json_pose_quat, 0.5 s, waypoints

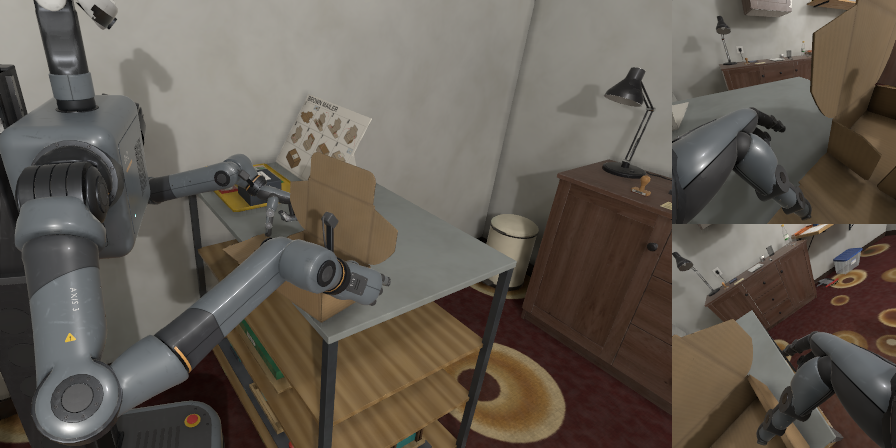R 549 -174 934, 14 82 -55, 89 -34 -29, 71, tips 17 -13 122, 29 106 124, 6 44 75, -13 40 67. L 459 196 862, 14 -56 -82, -99 -12 -8, 71, tips 17 13 122, 29 -106 123, 6 -44 75, -13 -41 67. Base. Camera 307 -894 1447, 23 86 -46, 97 -23 5
{"right": {"position": [0.549, -0.174, 0.934], "rotation": [0.365, -0.762, -0.442, -0.301], "gripper": 0.071, "thumb": [0.017, -0.013, 0.122], "index": [0.029, 0.106, 0.124], "middle": [0.006, 0.044, 0.075], "ring": [-0.013, 0.040, 0.067]}, "left": {"position": [0.459, 0.196, 0.862], "rotation": [0.168, 0.706, -0.642, 0.249], "gripper": 0.071, "thumb": [0.017, 0.013, 0.122], "index": [0.029, -0.106, 0.123], "middle": [0.006, -0.044, 0.075], "ring": [-0.013, -0.041, 0.067]}, "base": [0.000, 0.000, 0.000]}

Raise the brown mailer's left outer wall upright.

{"right": {"position": [0.529, -0.176, 0.944], "rotation": [0.276, -0.751, -0.568, -0.195], "index": [0.029, 0.106, 0.123]}, "left": {"position": [0.456, 0.189, 0.861], "rotation": [0.155, 0.697, -0.658, 0.241], "index": [0.029, -0.106, 0.124]}}
